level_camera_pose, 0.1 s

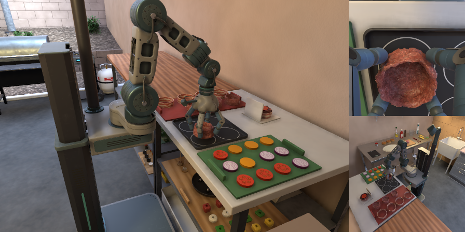R 130 472 851, 0 100 0, 37 0 93, 83, tips 0 -50 158, 50 0 158, 0 52 158, -51 0 157. Base. Camera 527, 0 44 90, 100 -1 0
R532618463500600500537500593083t500500500i500500500m500500500r500500500 B500500500

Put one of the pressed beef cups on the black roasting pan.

R532619463500600500537500593068t500504499i495500499m500493499r506500499
